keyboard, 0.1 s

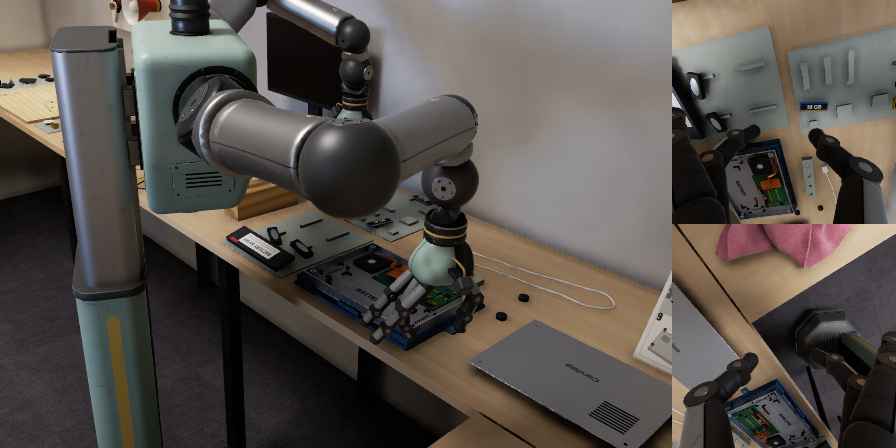R 163 572 876, 0 100 -1, -96 0 -27, 59, tips 0 -39 145, 23 102 129, 0 38 146, -23 103 129. L 55 582 1581, 0 100 0, 90 0 44, 56, tips 0 38 145, 23 -103 129, 0 -35 147, -23 -103 129. Base. Camera 1532, 1 42 91, 100 -2 0

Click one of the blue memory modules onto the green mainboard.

L> d12 f16 w5 q1 x1
